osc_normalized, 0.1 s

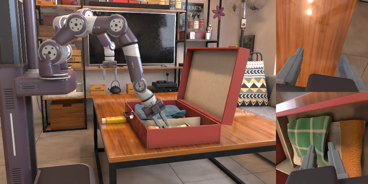R 538 -293 73, 50 -11 -86, -86 0 -51, 25. L 376 399 217, 0 -1 -100, -100 2 0, 70. Base. Camera 171 -1273 423, 24 95 -18, 97 -24 0

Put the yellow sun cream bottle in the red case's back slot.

[-0.020, 0.012, 0.052, 0.008, 0.033, 0.000, 0.48, 0.000, 0.000, 0.000, 0.000, 0.000, 0.000, -0.48, 0.000, 0.000, 0.000]
